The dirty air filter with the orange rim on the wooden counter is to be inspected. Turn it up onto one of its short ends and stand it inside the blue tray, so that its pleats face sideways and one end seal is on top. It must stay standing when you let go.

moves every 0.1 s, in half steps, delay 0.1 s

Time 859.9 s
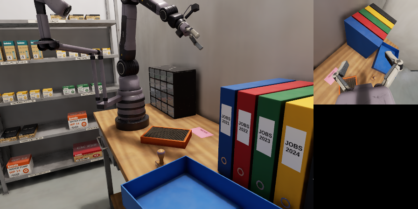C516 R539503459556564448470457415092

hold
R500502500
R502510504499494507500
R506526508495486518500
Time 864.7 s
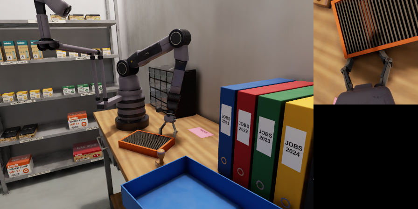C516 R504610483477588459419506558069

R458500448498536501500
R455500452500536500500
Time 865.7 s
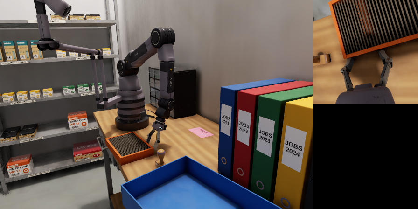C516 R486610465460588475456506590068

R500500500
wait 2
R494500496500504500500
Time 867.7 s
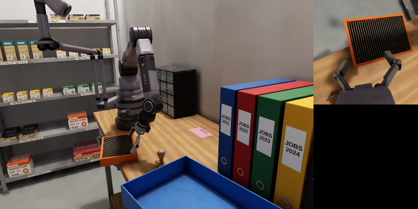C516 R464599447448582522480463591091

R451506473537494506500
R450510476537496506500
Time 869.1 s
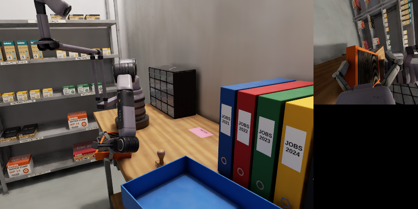C516 R437602448436533569483406529091

R498534479517498504500
R497526488512498502500
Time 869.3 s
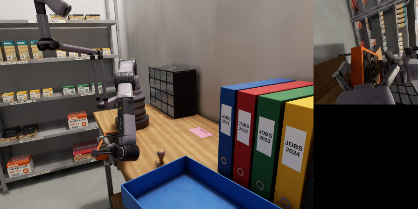C516 R436606445435526571484403521091

R498516494507498501500
R498508496
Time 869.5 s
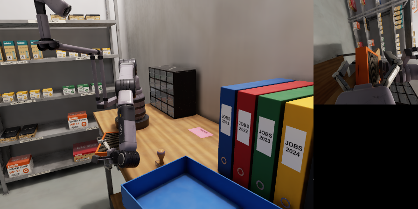C516 R436608445434524571484403518091

hold
hold
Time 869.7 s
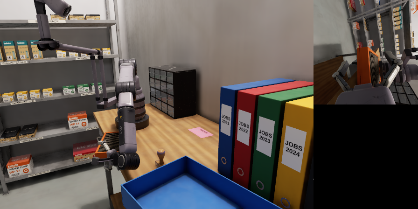C516 R436609445434523571484403517091

R503502507500502500500
R506502515503506501494
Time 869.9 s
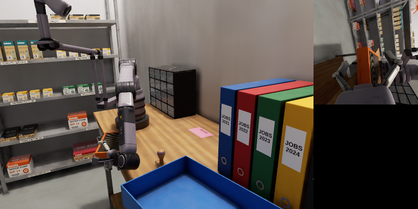C516 R436609445434523572484403517091

R508500525503510503500
R509498531502510504482
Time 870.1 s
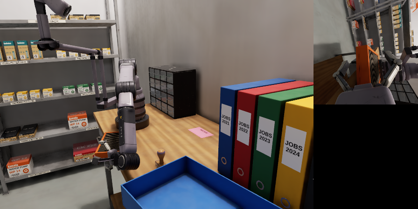C516 R437609447436522573485402517088

R507494527501508506500
R505490517502506510476
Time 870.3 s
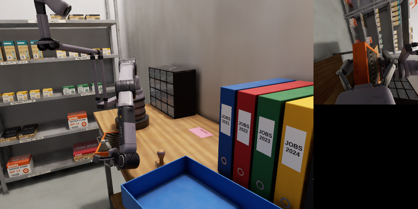C516 R438608450438521576488402517078

R502486510503504512500
R500484504503502512483
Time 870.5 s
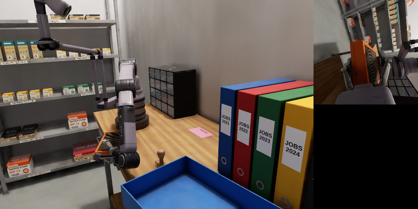C516 R438607452439518577492402516063

R499486503502502510500
R499490503501500508500
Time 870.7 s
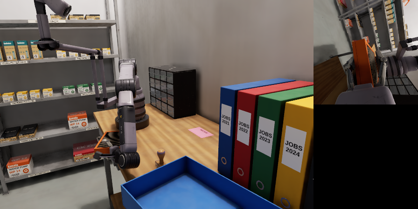C516 R438606452438514578496401515051

hold
hold
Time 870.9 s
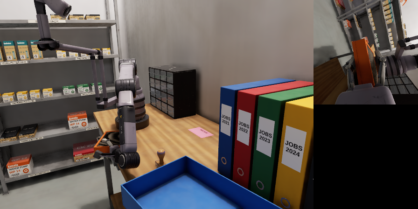C516 R438605452438512577499401515050

hold
R500500500500500500460
R500500500500500500460
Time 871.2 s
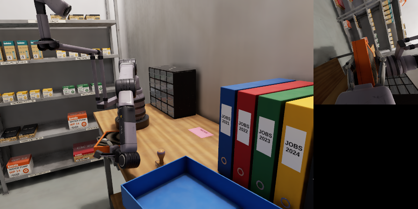C516 R438605452438512577499401515050

R500500500500500500460
R500500500500500500460
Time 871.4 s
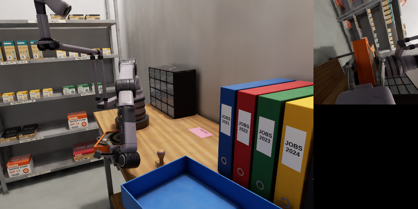C516 R438605452438512577499401515044

R500500500500500500464
hold
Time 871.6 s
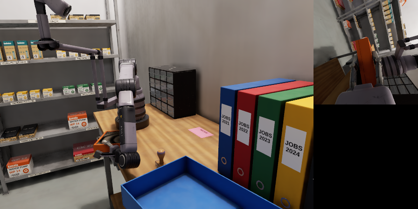C516 R438605452438512577499401515033

hold
hold
